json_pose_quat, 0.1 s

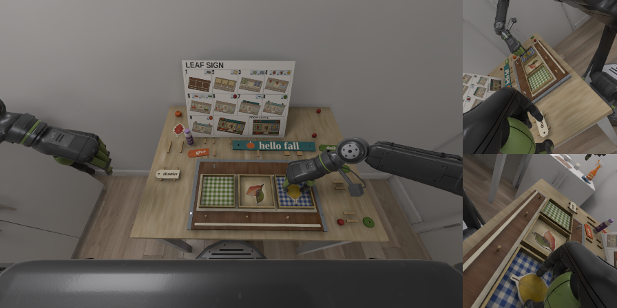R 325 -209 845, -8 -1 -100, 2 100 -1, 26, tips 15 15 124, 15 67 125, 7 45 64, -10 43 56, -22 41 52. L 315 352 996, 0 0 -100, 1 100 0, 19, tips 15 -23 124, 15 -70 125, 6 -44 75, -10 -40 66, -21 -39 60. Base. Head 0 56. Camera 92 1 1407, 56 0 -83, 0 -100 0
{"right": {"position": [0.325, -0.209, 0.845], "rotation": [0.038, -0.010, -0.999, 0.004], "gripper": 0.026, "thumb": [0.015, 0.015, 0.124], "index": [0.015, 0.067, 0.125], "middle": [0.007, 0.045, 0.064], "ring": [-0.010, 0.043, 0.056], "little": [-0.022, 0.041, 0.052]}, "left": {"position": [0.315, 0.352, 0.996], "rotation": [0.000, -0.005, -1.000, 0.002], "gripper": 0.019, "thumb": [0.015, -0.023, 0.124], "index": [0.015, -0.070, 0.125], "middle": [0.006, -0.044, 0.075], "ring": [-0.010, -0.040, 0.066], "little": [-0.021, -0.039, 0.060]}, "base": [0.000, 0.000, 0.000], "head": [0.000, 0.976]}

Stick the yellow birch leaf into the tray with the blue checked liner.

{"right": {"position": [0.328, -0.209, 0.840], "rotation": [0.050, -0.004, -0.999, -0.001], "gripper": 0.011, "thumb": [0.015, 0.023, 0.123], "index": [0.016, 0.060, 0.124], "ring": [-0.010, 0.042, 0.056], "little": [-0.021, 0.041, 0.052]}, "left": {"position": [0.316, 0.352, 0.996], "index": [0.014, -0.070, 0.125], "ring": [-0.010, -0.040, 0.067]}, "head": [0.002, 0.977]}
